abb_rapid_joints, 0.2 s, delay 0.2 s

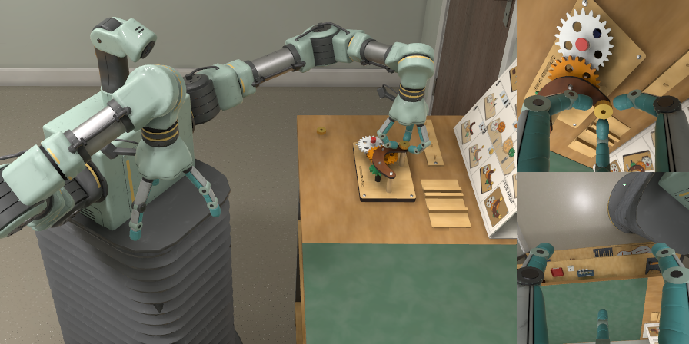R joints 141 40 -92 104 -96 139 109, 333 -189 311, 0 0 -100, 0 100 0, 142, tips 0 -82 147, 71 41 147, -71 41 147. L joints 106 72 -93 87 -131 127 75, 453 511 67, 0 0 -100, -26 97 0, 32, tips 0 24 133, 21 -12 132, -21 -12 133. Torso joints 244. Base. Camera 1038 -872 1163, -47 63 -63, 81 59 -1
T_ROB_R: MoveAbsJ [141.3,39.8,-92.2,104.2,-95.7,138.7,108.6], vmax, fine, tool0;
T_ROB_R: g_MoveTo 142.1;
T_ROB_R: Set_thumb [0.0,-81.8,146.7];
T_ROB_R: Set_index [70.7,40.8,146.7];
T_ROB_R: Set_middle [-70.7,40.8,146.7];
T_ROB_L: MoveAbsJ [106.0,71.6,-93.3,86.7,-130.9,127.3,75.0], vmax, fine, tool0;
T_ROB_L: g_MoveTo 32.0;
T_ROB_L: Set_thumb [0.0,24.0,132.9];
T_ROB_L: Set_index [20.9,-11.7,132.3];
T_ROB_L: Set_middle [-20.7,-12.3,132.7];
Set_torso [244.1];
Set_base [0.0,0.0,0.0];

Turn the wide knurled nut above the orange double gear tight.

T_ROB_L: MoveAbsJ [99.2,71.5,-84.0,86.7,-136.4,132.1,132.2], vmax, fine, tool0;
T_ROB_L: g_MoveTo 25.9;
T_ROB_L: Set_thumb [0.0,19.0,132.9];
T_ROB_L: Set_index [17.9,-9.7,133.2];
T_ROB_L: Set_middle [-16.7,-10.3,132.7];
Set_base [0.2,0.0,0.0];
